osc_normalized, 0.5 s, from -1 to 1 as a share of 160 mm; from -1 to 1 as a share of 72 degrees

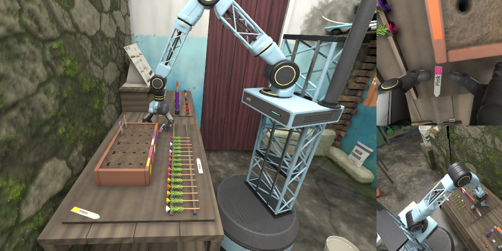R 624 -245 31, 0 1 -100, 89 -46 0, 33, tips 0 -29 158, 30 125 157, 0 27 160, -30 122 159. Camera 812 753 553, -31 -84 -44, -94 33 4

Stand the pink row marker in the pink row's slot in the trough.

[0.001, 0.001, -0.096, 0.000, 0.000, 0.000, 0.57, 0.000, 0.006, -0.001, 0.000, 0.000, 0.000, 0.000, 0.000, 0.000, 0.000, 0.000, 0.000]
